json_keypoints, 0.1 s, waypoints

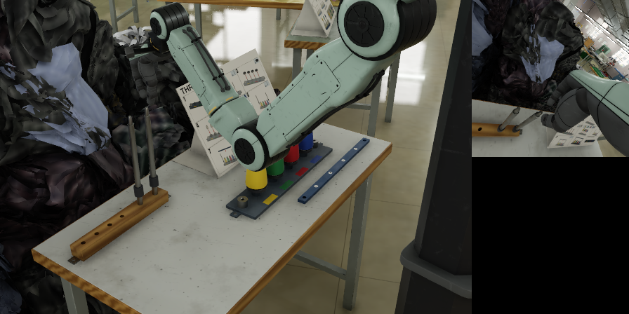R 744 -26 1100, 4 -1 -100, 97 -25 4, 12, tips 20 34 148, 21 78 150, 8 52 90, -13 48 80. Camera -336 761 1695, 60 -62 -51, -72 -69 -1
{"arm": {"points": [739.4, -24.8, 1219.6, 728.7, -22.0, 1099.1, 759.8, -30.0, 1100.4], "thumb": [19.6, 34.0, 148.3], "index": [20.7, 78.2, 149.7], "middle": [8.0, 52.4, 89.7], "ring": [-13.2, 48.4, 79.5]}}

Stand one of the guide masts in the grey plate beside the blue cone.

{"arm": {"points": [740.1, -21.3, 1219.8, 728.9, -18.0, 1099.2, 761.9, -26.5, 1100.7], "thumb": [19.7, 32.4, 148.2], "index": [20.4, 79.0, 149.8], "middle": [7.9, 52.5, 90.0], "ring": [-13.2, 48.4, 79.0]}}
